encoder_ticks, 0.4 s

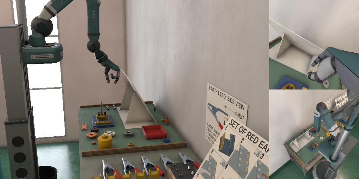R joints -1 38 144 -34 15, 426 27 260, -7 15 -99, 98 -19 -10, 11, tips 15 28 124, 15 65 126, 7 43 74. Torso joints 903. Base. Camera 206 -1801 685, 18 95 -25, 98 -19 -1
2041,2484,3681,1661,2218,11,15,28,124,15,65,126,7,43,74,903,0,0,2048

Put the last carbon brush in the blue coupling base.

2005,2355,3551,1961,2179,11,15,28,125,15,65,126,7,43,74,903,0,0,2048
